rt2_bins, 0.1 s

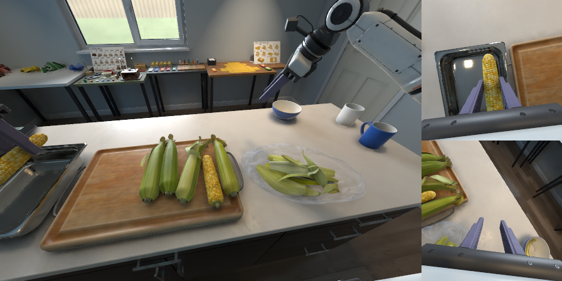R 614 -322 228, 44 26 -86, 73 -66 18, 44. L 555 446 156, 16 -2 -99, -9 -100 0, 41. Base. Head -12 41. Camera 153 -17 453, 74 -16 -66, -21 -98 0

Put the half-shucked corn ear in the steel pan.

0 125 140 129 124 134 141 167 126 150 127 127 127 128 194 128 128 128 128 128
